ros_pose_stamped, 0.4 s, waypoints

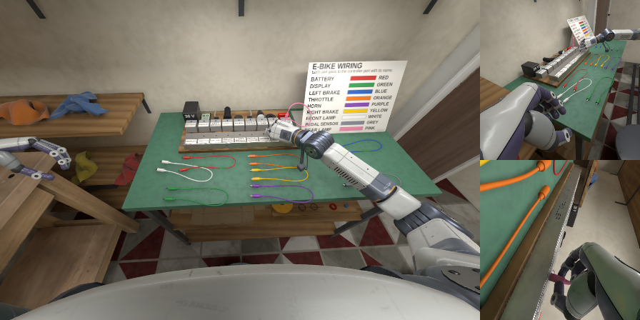R 651 -186 71, 90 -9 -43, 14 99 9, 1, tips 18 35 106, 19 56 108, 7 45 62, -10 43 55, -22 42 51. L 391 479 183, -25 -49 -84, -75 64 -15, 24, tips 15 -28 124, 21 -66 125, 4 -66 125, -12 -67 122, -27 -69 109. Base. Camera 126 -4 539, 61 -3 -79, -5 -100 0
right_pose: {position: {x: 0.6508, y: -0.1859, z: 0.0713}, orientation: {x: 0.081, y: 0.843, z: 0.000, w: 0.532}}
right_gripper: {position: 0.0006}
right_thumb: {thumb_x: 0.0175, thumb_y: 0.0349, thumb_z: 0.1061}
right_index: {index_x: 0.0186, index_y: 0.0560, index_z: 0.1079}
right_middle: {middle_x: 0.0065, middle_y: 0.0450, middle_z: 0.0622}
right_ring: {ring_x: -0.0097, ring_y: 0.0429, ring_z: 0.0554}
right_little: {little_x: -0.0223, little_y: 0.0424, little_z: 0.0507}
left_pose: {position: {x: 0.3908, y: 0.4788, z: 0.1829}, orientation: {x: 0.381, y: -0.879, z: 0.182, w: 0.221}}
left_gripper: {position: 0.0238}
left_thumb: {thumb_x: 0.0151, thumb_y: -0.0275, thumb_z: 0.1244}
left_index: {index_x: 0.0210, index_y: -0.0662, index_z: 0.1254}
left_middle: {middle_x: 0.0041, middle_y: -0.0665, middle_z: 0.1250}
left_ring: {ring_x: -0.0124, ring_y: -0.0672, ring_z: 0.1217}
left_little: {little_x: -0.0274, little_y: -0.0688, little_z: 0.1093}
base: {forward: 0.0000, left: 0.0000, turn_left: 0.000}

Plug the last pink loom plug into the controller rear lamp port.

right_pose: {position: {x: 0.6498, y: -0.1862, z: 0.0722}, orientation: {x: 0.082, y: 0.843, z: 0.001, w: 0.532}}
right_gripper: {position: 0.0096}
right_thumb: {thumb_x: 0.0171, thumb_y: 0.0276, thumb_z: 0.1069}
right_index: {index_x: 0.0178, index_y: 0.0642, index_z: 0.1080}
right_middle: {middle_x: 0.0065, middle_y: 0.0445, middle_z: 0.0637}
right_ring: {ring_x: -0.0098, ring_y: 0.0424, ring_z: 0.0562}
right_little: {little_x: -0.0220, little_y: 0.0424, little_z: 0.0509}
left_pose: {position: {x: 0.3904, y: 0.4786, z: 0.1829}, orientation: {x: 0.385, y: -0.879, z: 0.180, w: 0.218}}
left_gripper: {position: 0.0234}
left_thumb: {thumb_x: 0.0152, thumb_y: -0.0275, thumb_z: 0.1244}
left_index: {index_x: 0.0210, index_y: -0.0664, index_z: 0.1247}
left_middle: {middle_x: 0.0041, middle_y: -0.0658, middle_z: 0.1255}
left_ring: {ring_x: -0.0124, ring_y: -0.0668, ring_z: 0.1217}
left_little: {little_x: -0.0275, little_y: -0.0690, little_z: 0.1094}
base: {forward: 0.0000, left: 0.0003, turn_left: 0.000}
